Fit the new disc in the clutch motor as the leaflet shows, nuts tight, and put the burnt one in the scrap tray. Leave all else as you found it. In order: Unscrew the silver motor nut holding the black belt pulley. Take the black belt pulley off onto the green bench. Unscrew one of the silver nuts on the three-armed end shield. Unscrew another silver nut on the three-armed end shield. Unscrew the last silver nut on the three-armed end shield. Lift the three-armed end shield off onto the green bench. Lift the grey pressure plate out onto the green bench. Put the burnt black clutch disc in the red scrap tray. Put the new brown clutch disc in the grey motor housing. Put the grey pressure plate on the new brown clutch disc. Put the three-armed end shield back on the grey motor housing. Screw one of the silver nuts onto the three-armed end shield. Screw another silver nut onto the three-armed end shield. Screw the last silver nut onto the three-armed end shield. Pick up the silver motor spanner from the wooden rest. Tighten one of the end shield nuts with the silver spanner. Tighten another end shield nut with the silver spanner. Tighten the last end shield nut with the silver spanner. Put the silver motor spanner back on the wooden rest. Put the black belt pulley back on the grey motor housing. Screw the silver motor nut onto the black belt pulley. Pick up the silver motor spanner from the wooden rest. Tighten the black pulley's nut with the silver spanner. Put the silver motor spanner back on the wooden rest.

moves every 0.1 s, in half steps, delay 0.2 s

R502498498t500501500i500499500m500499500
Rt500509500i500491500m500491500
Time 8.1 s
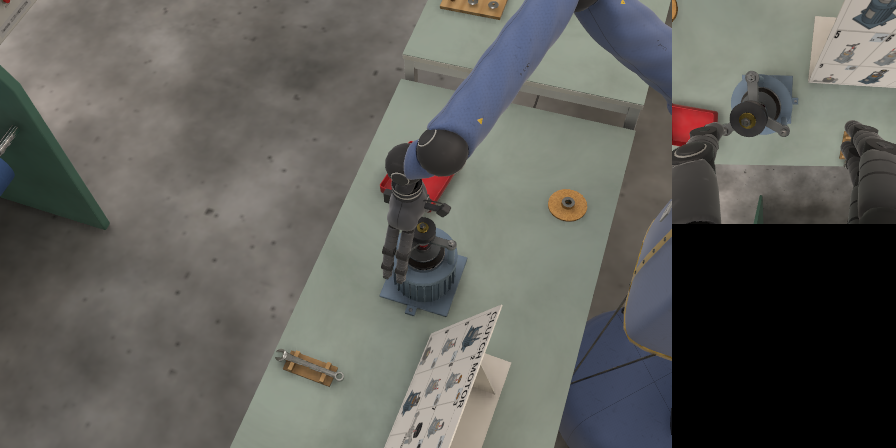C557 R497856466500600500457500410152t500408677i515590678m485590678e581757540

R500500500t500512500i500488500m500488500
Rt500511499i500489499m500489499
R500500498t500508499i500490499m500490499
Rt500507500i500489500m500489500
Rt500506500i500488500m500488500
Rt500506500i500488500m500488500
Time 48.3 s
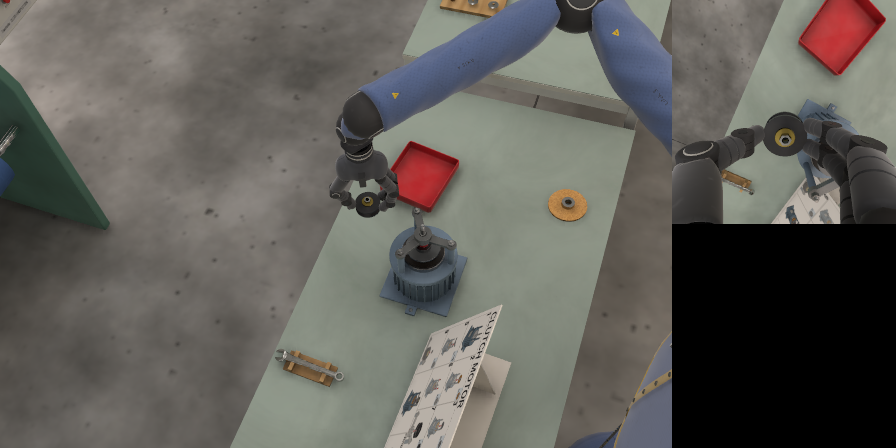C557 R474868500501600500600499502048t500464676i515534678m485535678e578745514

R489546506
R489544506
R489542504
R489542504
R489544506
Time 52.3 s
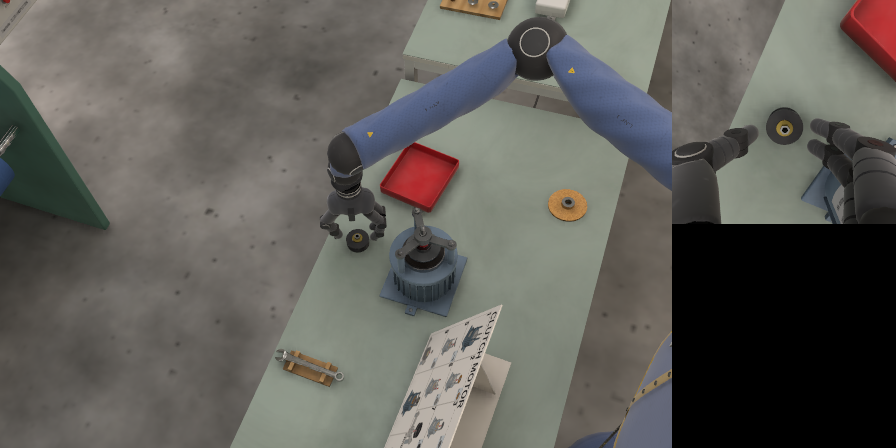C557 R464908507500600500600500502066t500455676i515544678m485543678e565779519

R500494498
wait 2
Rm500501500
Rt500493503i500507502m500507502
Rt500478505i500522504m500522504
Rt500466503i500531502m500531502
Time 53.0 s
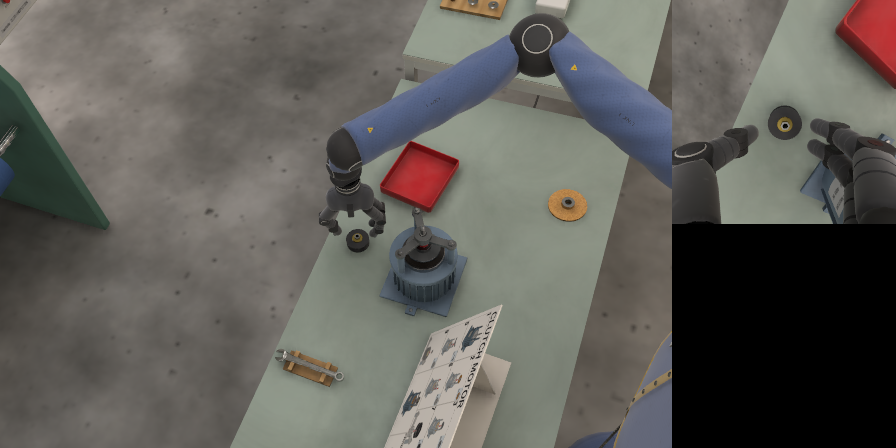C557 R464906507500600500600500502066t500455676i515544678m485543678e565777519

Rt500465499i500538498m500538498
Rt500474496m500527496
Ri500516496m500516496
Rt500493497i500505498
Ri500502499
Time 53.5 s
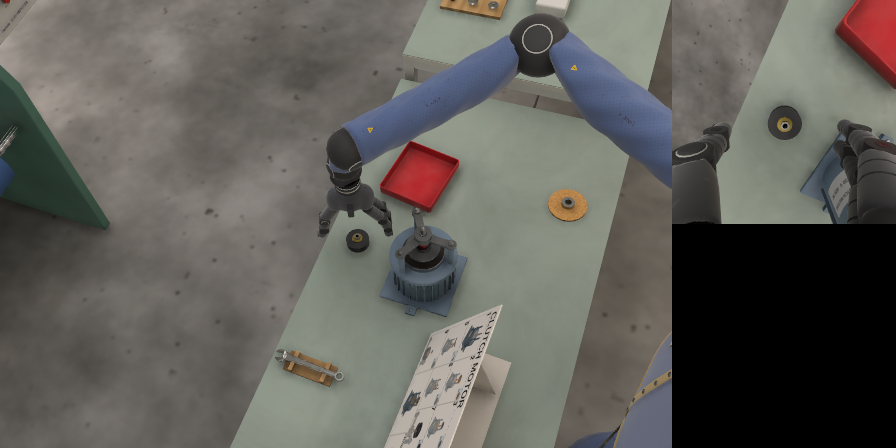C557 R464906507500600500600500502148t500414679i515585680m485585680e565777519

R500494498t500503499i500496500m500496500
R500478498t500512500i500488500m500487500
R500456498t500513500i500488500
R500424498t500511500i500489500m500489500
R500396498t500507500i500489500m500489500e512444488
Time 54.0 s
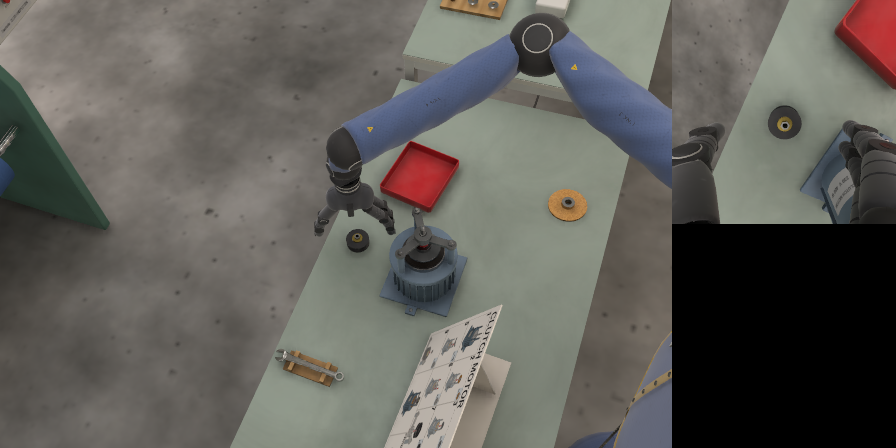C557 R464904507500600500600500502149t500413677i515584678m485584678e566776519

R500378498t500506500i500489500m500488500e511434482
R501372496t500506500i500496500m500495500e510434477
R508376487500496498500t500507500i500496500m500495500
R520384477500490498500t500503500i500499500m500499500
R542404461500478498500t500499500i500495500m500495500
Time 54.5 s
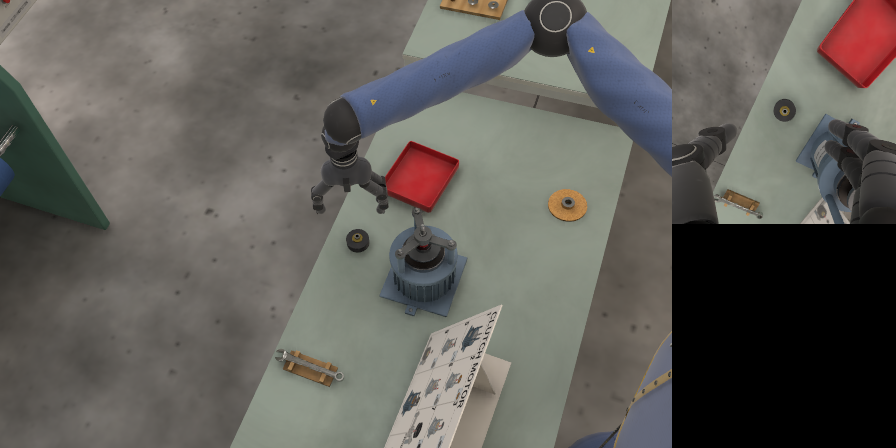C557 R464877507499600500600501502117t500427677i515568678m485567678e571760517

R561428442500468498500t500500499i500497500m500499500
R576456424498460500500t500501500i500499500
R586476416498454498500t500508500i500496500m500495500e552464513
R591492413498454498500t500504500i500500499m500501500e545468510
R587504412498454498500t500505500i500496500m500496500
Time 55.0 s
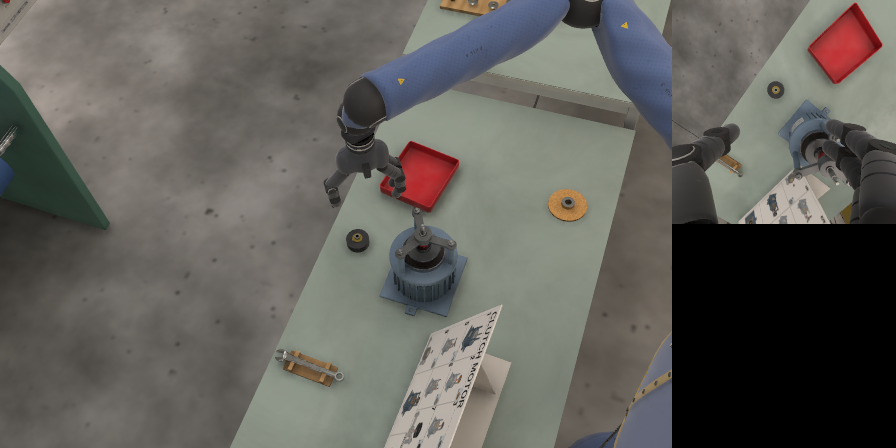C557 R477854495499600500597501525111t500430676i515564678m485564678e583744517

R572526427498462498500t500499500i500502500m500502500
R552548448498474498500
R528562470498486498500i500502500
R510562488498494498500
R503546494m500501500
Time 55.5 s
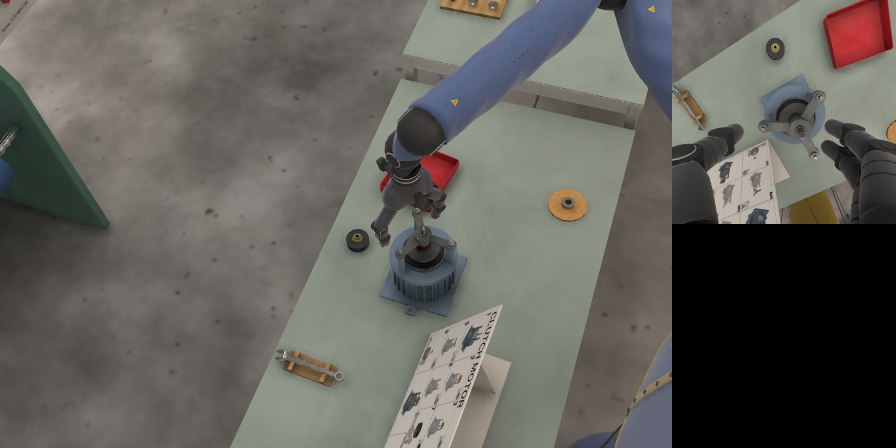C557 R498859476499600501581500558106t500435677i515564678m485563678e592739520

R503524496
hold
R503500496
hold
hold
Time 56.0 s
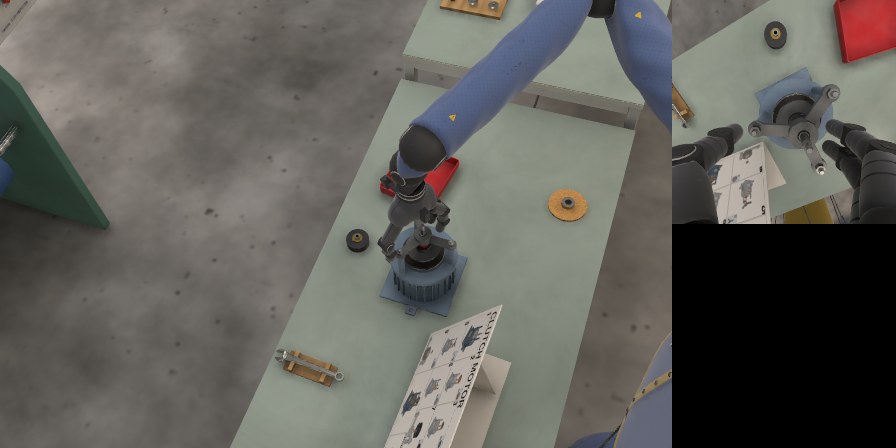C557 R499870475500600500580500560107t500434677i515564678m485564678e589745522

hold
hold
R501500508e504500503
R500502520
R511500516
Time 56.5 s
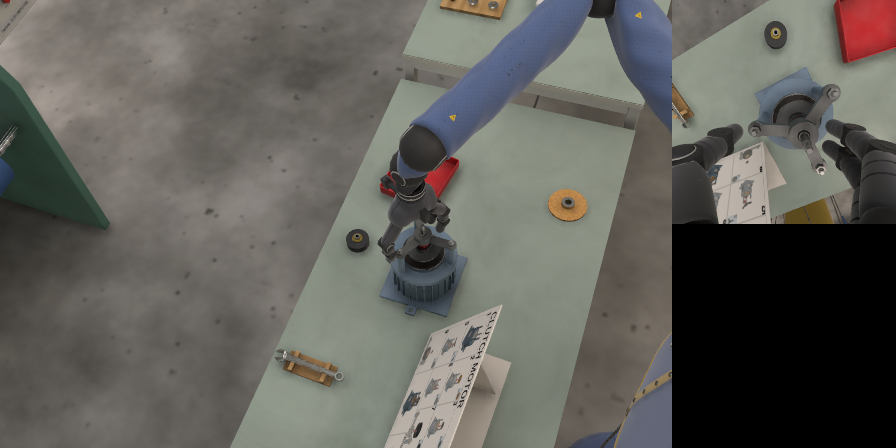C557 R499870475500600500580500560107t500434677i515564678m485564678e589746522

R521500506
R519498495
R514498488
R515498486t500505500
R516500489t500506501
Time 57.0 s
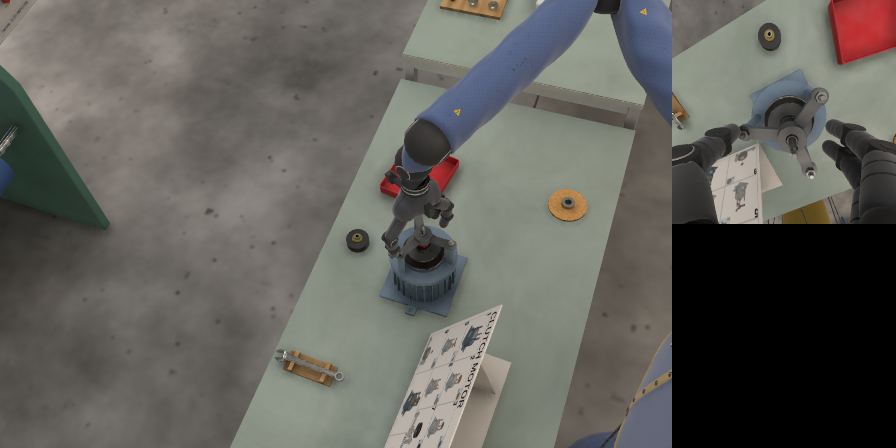C557 R501870478500600500580500560111t500430676i515564678m485564678e592745524

R519500497t500507501
R518500501t500508501
R521500496t500510501
R519500487t500511501
R498498479t500510501
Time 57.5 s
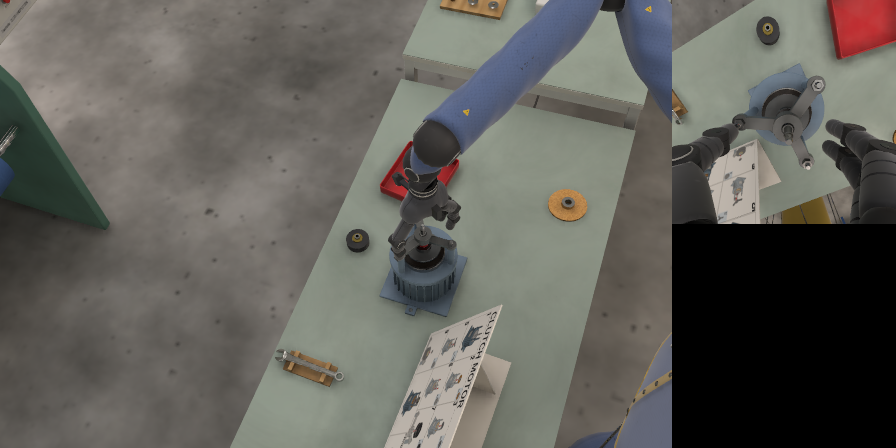C557 R505870476499600500580501560113t500429676i515564678m485564678e595745526

R471494479t500503500
R454494510t500497500e473500483
R451496546t500495500e487504494
R484500554t500496500
R522504536
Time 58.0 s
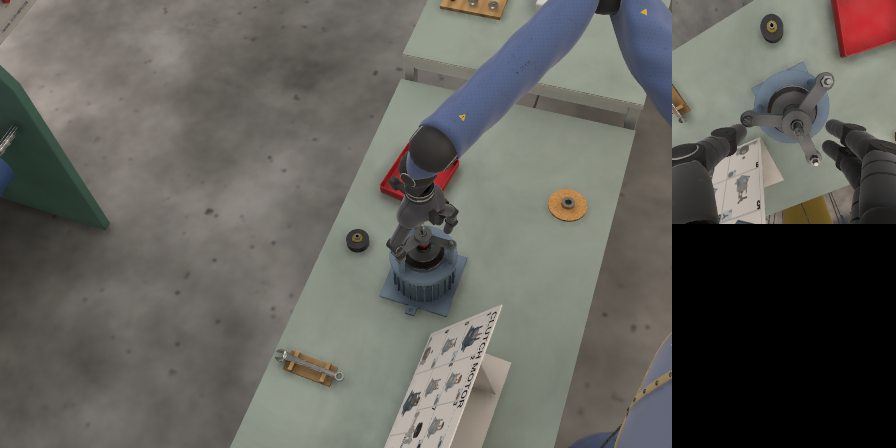C557 R502870474500600500580500560103t500438677i515564678m485564678e591745523

R529500507
R517496483
R501498474
R495500473
R501500474
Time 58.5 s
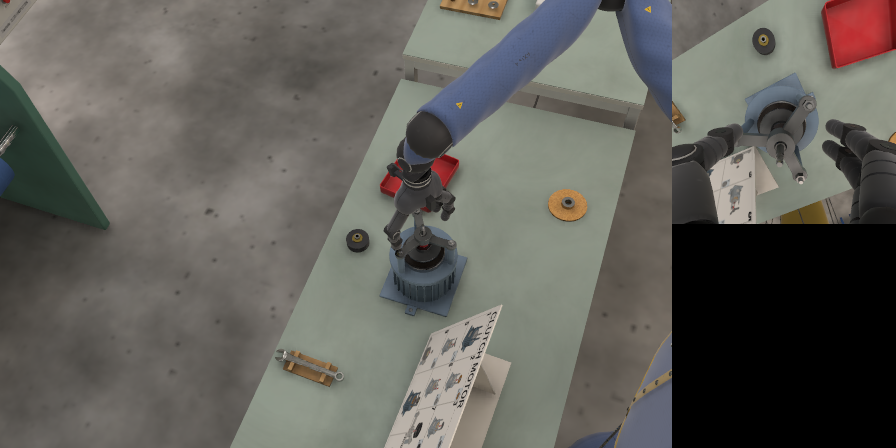C557 R502870482500600500580500559108t500434677i515564678m485564678e595745526

R506500477t500501500
R514500480
R517502487t500504500
R519502493t500506501
R520502500t500507501
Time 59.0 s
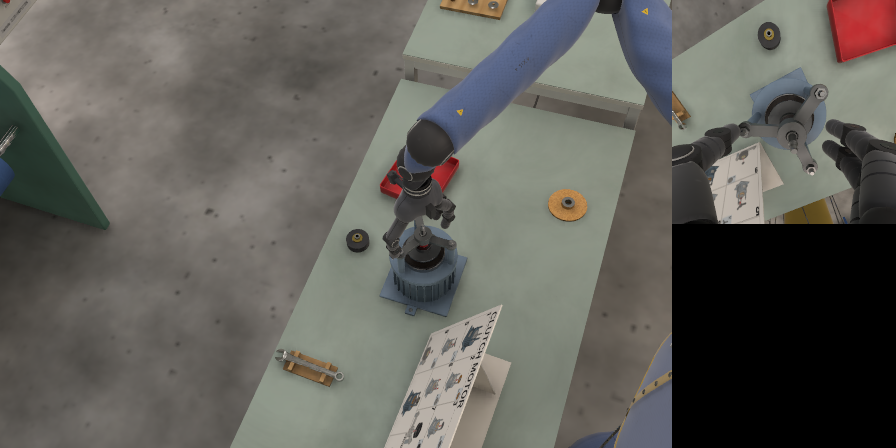C557 R502870477499600500581501559111t500430676i515564678m485564678e593745525

R523500496t500509501
R521500487t500511501
R498498477t500510501e482496489
R472494477t500503500e467494478
R453492512t500497500e472502485
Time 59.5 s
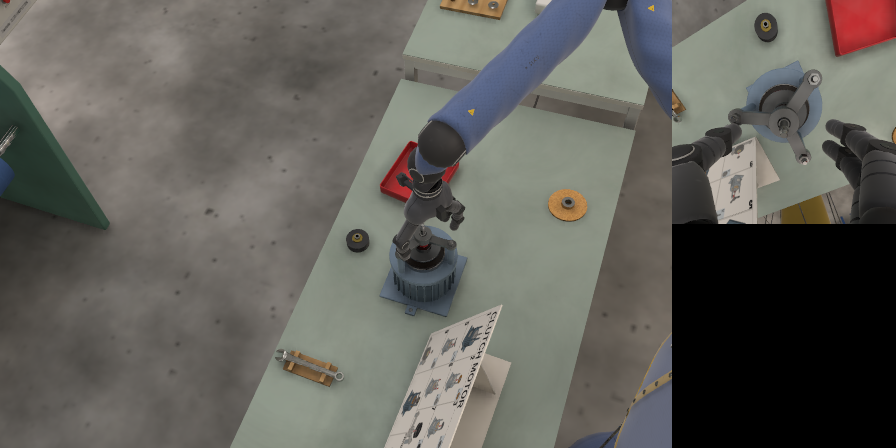C557 R507870475499600500580501560106t500435676i515564678m485564678e596745526

R453496548t500496500e486510498
R484500554t500496500e510510514
R520504534t500498500e527508521
R528502505
R517498483
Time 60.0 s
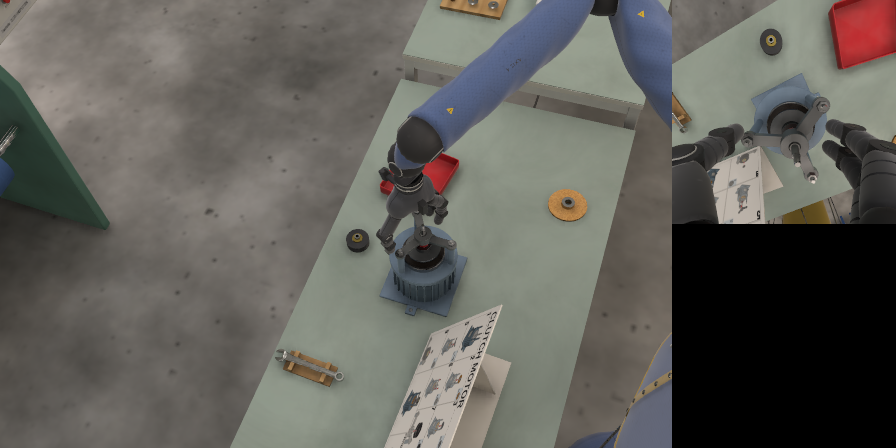C557 R499870481501600500580500560106t500435677i515564678m485564678e592745524

R502496476
R497498473
R499498471
R507500473
R514502480
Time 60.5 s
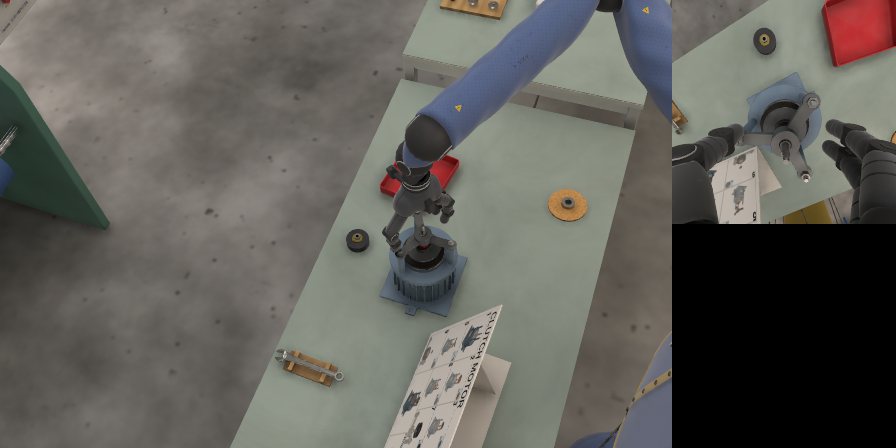C557 R501870480500600500581500558106t500435677i515564678m485564678e594745525

R517502487
R519502495t500505500
R520500500t500507501
R523500496t500509501
R521500487t500510501
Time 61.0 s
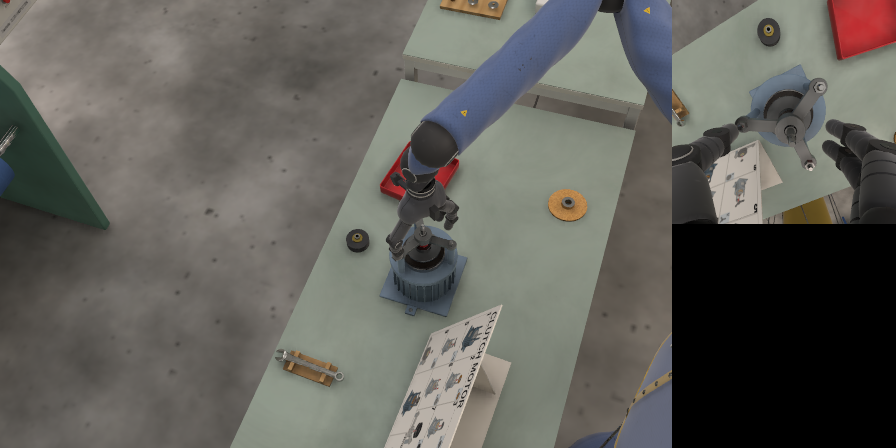C557 R504870476499600500580501560113t500428676i515564678m485564678e594745525

R498498477t500510501
R472494473t500503501e465496478
R457494490t500498500e465498478
R458496509t500496500e476504488
R476498512
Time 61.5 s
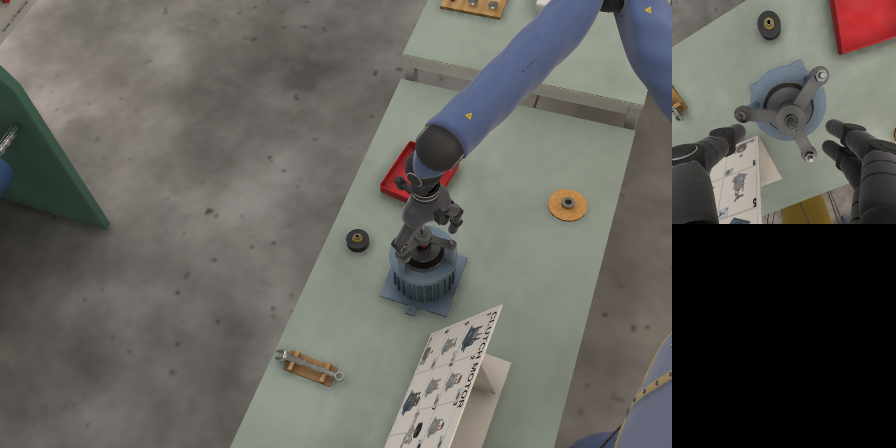C557 R505870473500600500580500560103t500438677i515564678m485564678e593745524

hold
R500496498
hold
hold
hold
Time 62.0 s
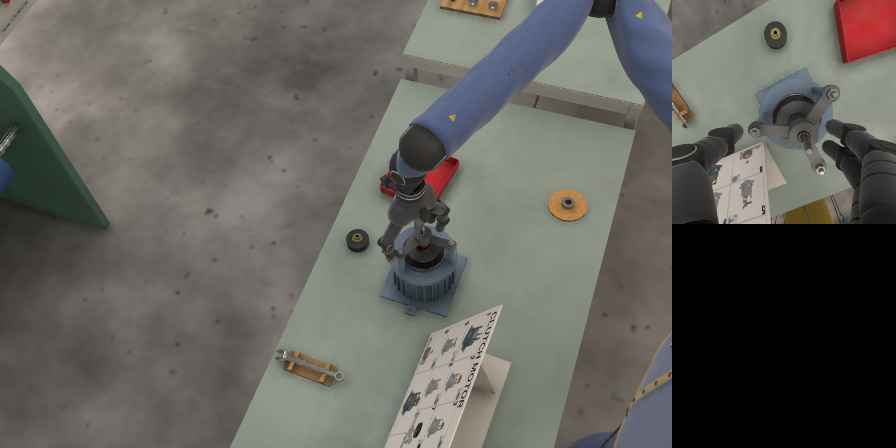C557 R499869475500600500580500560107t500435677i515564678m485564678e589745522

hold
R501500496
hold
hold
hold
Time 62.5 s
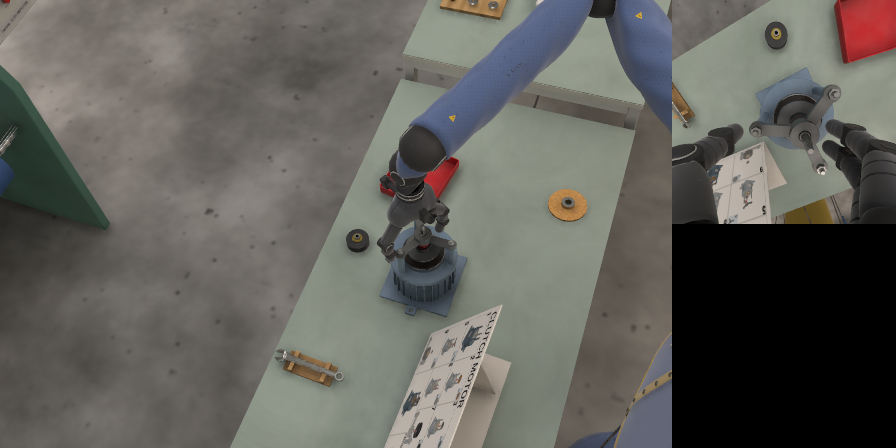C557 R499870474500600500580500560107t500435677i515564678m485564678e589745522

R506500499
R512504502
R517502507
R518498511
R517496505
R519498497
